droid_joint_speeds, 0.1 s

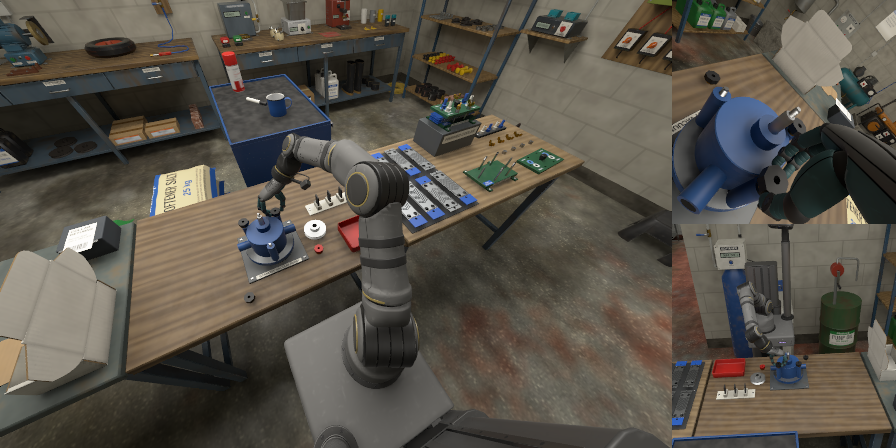R joints 27 39 36 78 17 66 -93, 527 84 131, 0 0 -100, 4 100 0, 26, tips 13 19 104, 20 58 105, 5 57 105. Torso joints 513. Base. Camera 9 125 659, 56 -28 -78, -45 -89 0

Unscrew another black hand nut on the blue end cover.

[0.22, -0.83, -0.12, 1.21, 0.58, -1.50, 1.01, 0.62, 0.000, -0.010, -0.005, 0.000, 0.012, -0.001, 0.000, 0.014, 0.000, 0.000, 0.000, 0.000, 0.00]
